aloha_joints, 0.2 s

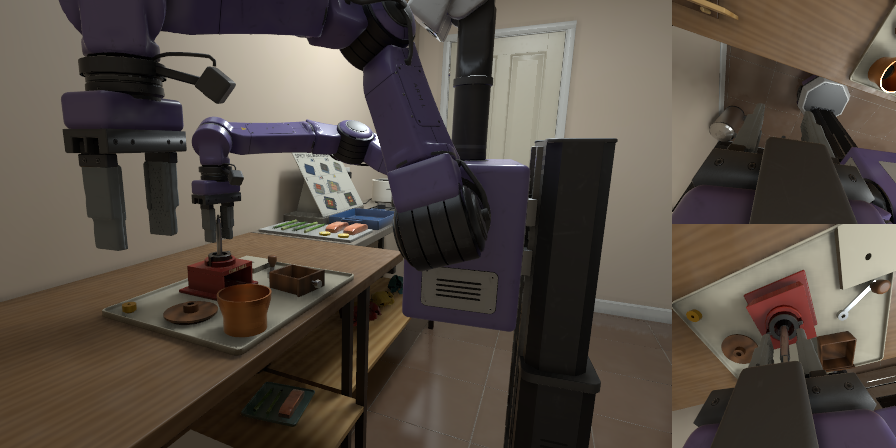R joints 115 0 69 56 89 107 -146, 565 30 130, -1 0 -100, -29 -96 0, 35. L joints 160 -18 -62 108 56 -96 -36, 330 478 245, 0 -1 -100, 1 -100 1, 54. Torso joints 669. Base. Camera 20 779 324, 33 -92 -18, -94 -34 1
[2.799, -0.312, -1.083, 1.878, 0.971, -1.683, -0.625, 0.57, 2.005, -0.008, 1.201, 0.980, 1.553, 1.859, -2.545, 0.37, 0.669, 0.000, 0.000, 0.000]

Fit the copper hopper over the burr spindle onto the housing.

[2.850, -0.358, -0.949, 1.990, 1.005, -1.633, -0.548, 0.29, 2.090, -0.045, 1.193, 0.881, 1.565, 1.991, -2.662, 0.37, 0.669, 0.000, 0.000, 0.000]
